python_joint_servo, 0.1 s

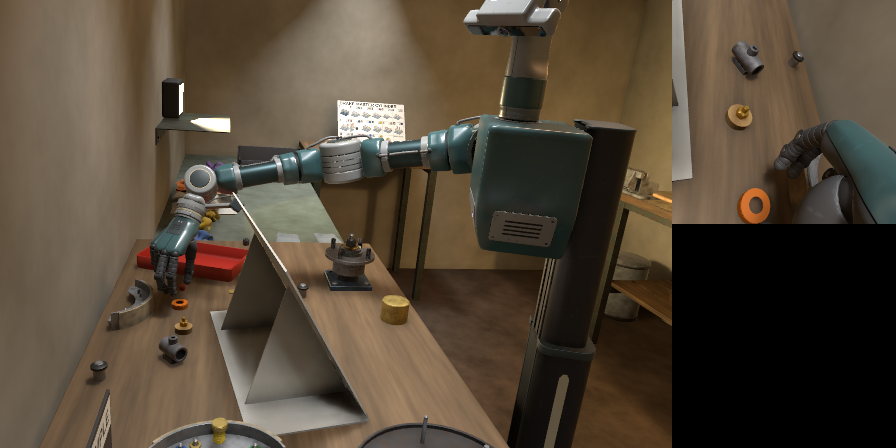R joints 77 12 -89 36 119 -60 -68, 687 6 55, 0 2 -100, 17 99 1, 48, tips 15 15 125, 24 78 126, 7 79 125, -10 40 66, -22 39 60. Torso joints 743. Base. Camera 212 1047 555, 14 -95 -29, -98 -17 8
arm.servo_j([1.341, 0.206, -1.556, 0.632, 2.083, -1.047, -1.193])
arm.gripper.move(0.048)
arm.move_thumb(0.015, 0.015, 0.125)
arm.move_index(0.024, 0.078, 0.126)
arm.move_middle(0.007, 0.079, 0.125)
arm.move_ring(-0.010, 0.040, 0.066)
arm.move_little(-0.022, 0.039, 0.060)
torso.move(0.743)
base.move(0.000, 0.000, 0.000)

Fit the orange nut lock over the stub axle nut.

arm.servo_j([1.329, 0.197, -1.552, 0.613, 2.081, -1.044, -1.207])
arm.move_little(-0.021, 0.039, 0.059)
